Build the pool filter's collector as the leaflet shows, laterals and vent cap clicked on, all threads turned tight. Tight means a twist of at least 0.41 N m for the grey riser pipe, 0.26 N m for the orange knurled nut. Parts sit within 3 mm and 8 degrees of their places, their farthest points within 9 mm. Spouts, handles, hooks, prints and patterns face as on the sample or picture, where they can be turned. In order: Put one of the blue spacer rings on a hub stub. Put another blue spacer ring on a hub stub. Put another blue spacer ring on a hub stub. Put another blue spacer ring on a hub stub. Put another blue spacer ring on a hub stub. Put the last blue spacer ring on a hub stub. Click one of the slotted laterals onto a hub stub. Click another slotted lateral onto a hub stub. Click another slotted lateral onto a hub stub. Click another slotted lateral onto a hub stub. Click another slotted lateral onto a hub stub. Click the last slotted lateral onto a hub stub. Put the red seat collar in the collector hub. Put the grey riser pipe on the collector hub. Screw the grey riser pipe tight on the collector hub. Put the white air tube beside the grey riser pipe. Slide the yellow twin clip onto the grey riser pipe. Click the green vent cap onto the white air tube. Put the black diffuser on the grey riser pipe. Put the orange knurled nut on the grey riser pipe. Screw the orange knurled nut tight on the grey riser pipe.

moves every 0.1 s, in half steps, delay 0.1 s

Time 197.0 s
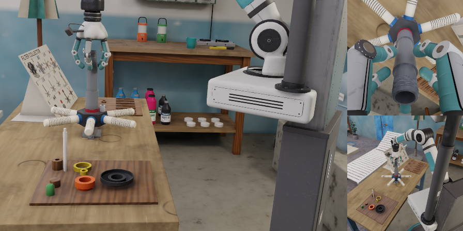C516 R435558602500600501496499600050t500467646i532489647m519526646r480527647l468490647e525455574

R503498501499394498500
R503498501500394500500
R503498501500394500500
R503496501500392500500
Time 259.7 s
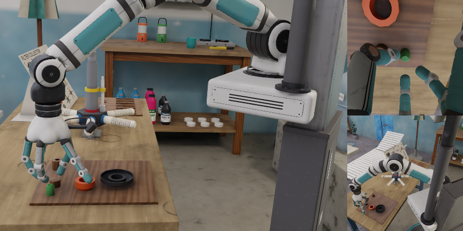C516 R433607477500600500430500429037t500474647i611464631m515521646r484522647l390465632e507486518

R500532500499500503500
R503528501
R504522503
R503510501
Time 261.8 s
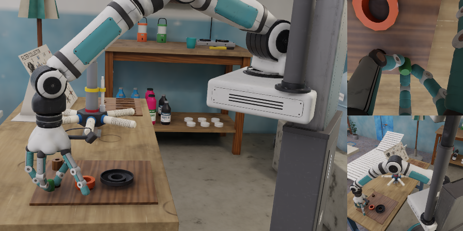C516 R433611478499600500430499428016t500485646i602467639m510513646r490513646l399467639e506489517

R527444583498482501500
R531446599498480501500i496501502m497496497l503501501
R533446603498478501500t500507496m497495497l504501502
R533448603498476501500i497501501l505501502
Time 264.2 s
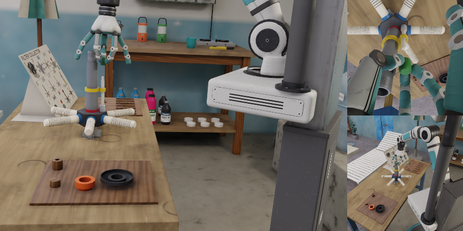C516 R445555604496599488524490404016t500485646i589471645m510513646r491513646l411471645e534449575

R498522501m497496498
R502510499r503495497
hold
R503498501
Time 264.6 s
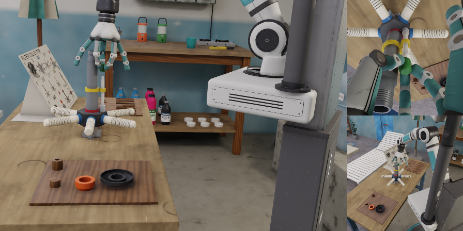C516 R444559604495599488525490404016t500485646i589471645m510513646r490513646l411471645e532451576

hold
R503504501
R502514499
R502518499
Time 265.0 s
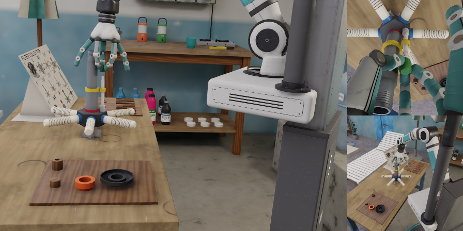C516 R444560604495599489525490404016t500485646i589471645m510513646r490513646l411471645e531451576

R502516499
R503514501
R504512503496500502500
R505510504491500505500
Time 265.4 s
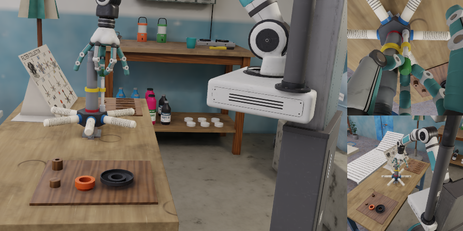C516 R444564604495599488525490404016t500485646i589471645m510513646r490513646l411471645e530452577

R506508506486500508500
R506504506488500507500
hold
R503500501498500501500t500507497m496495497r504494497
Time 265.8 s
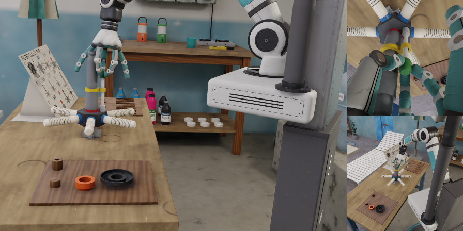C516 R445565605491598480526483405016t500485646i589471645m510513646r490513646l411471645e530453579

R503500501t500508496m496494496r505493496
Rt500509495m495493496r505492495
R504502503t500515491i502499498m492488492r509487491l498499499
R504506503499500498500t500523484m487482486r514481485
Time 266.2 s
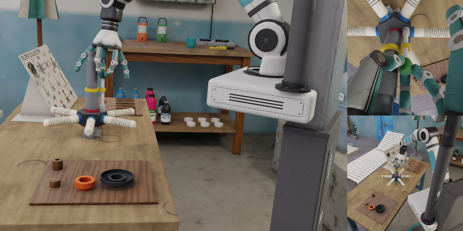C516 R445565605491598480526483405016t500485646i589471645m510513646r490513646l410471645e530453579

R505510502t500524483i501500499m487481485r514480484l499500500
R504514503t500524483m486481485r515480484l501500500
R504518503t500524482i499500501m486480484r516479482
R505524502t500525482i499500501m485479484r516478482
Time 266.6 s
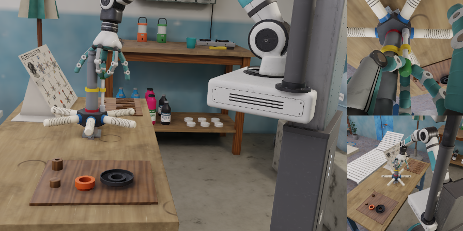C516 R445567605491597479526482405014t500487645i590471644m509513645r490513646l410471645e529453580

R504530500t500525482m485478483r517477481
R504532500t500526480m484477481
Rt500526480r518476480
R506524499l500500501
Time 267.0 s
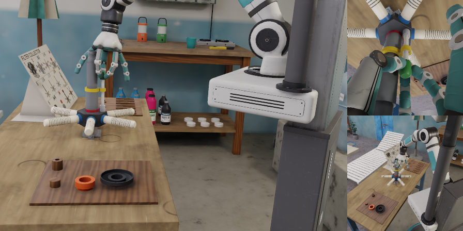C516 R445567605491597480526483405014t500489643i590471645m508514645r489514646l411471645e529454580

R505514497
R504504498499500498500
R504498498
hold
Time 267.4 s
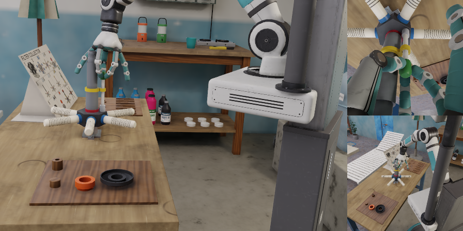C516 R445567605491597479526482405014t500488643i590471645m509514645r489514646l410471645e529454580

hold
R503500496
R502500495l499500499
R502500495
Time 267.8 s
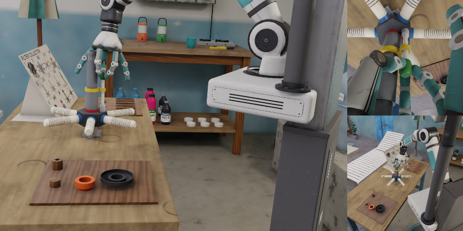C516 R445567605492597479526482405014t500488643i590471645m509513645r489514646l410471645e529454580

hold
Rl501500500
hold
Rt500522484m486480484r515479483
Rt500513491i499500500m491486491r511486490
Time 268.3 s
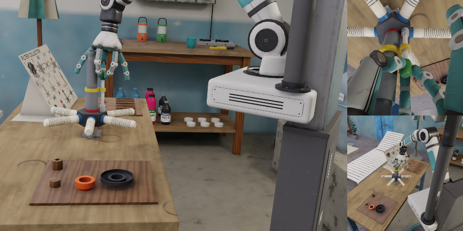C516 R445567604492597479526482405015t500488643i590471645m509514645r489514646l411471645e529453580

Rt500484507i498501501m510512506r492511505l501501501
Rt500445509i497501501m528537508r474536506l503501501
Rt500432506m538552503r460555502
Rt500446499i498501501m532543499r466547498
Rt500472495m520528494r478530493
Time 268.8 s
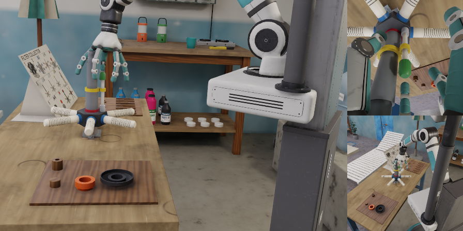C516 R445567604492597479526482405115t500432653i587472646m537551653r461553653l414472646e529454580

Rt500485495m512516494
Rt500491497m506509496
Rt500493497
Rt500496499
